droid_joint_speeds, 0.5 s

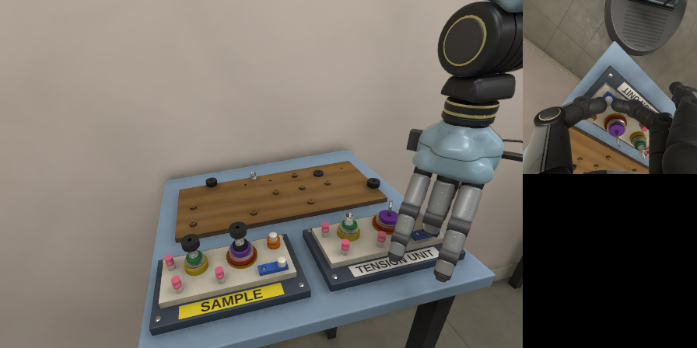R joints 56 20 19 139 -10 24 -126, 381 -246 53, 0 5 -100, -11 99 5, 6, tips 0 -17 158, 30 105 170, 0 12 161, -30 106 170. Torso joints 523. Base. Camera 307 201 382, 64 -59 -50, -71 -70 -8

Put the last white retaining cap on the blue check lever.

[-0.02, 0.03, -0.02, 0.00, -0.02, -0.03, 0.02, 1.00, 0.000, 0.000, 0.000, 0.000, 0.000, 0.000, 0.000, 0.000, 0.000, 0.000, 0.000, 0.000, 0.000, 0.000, 0.000, 0.000]
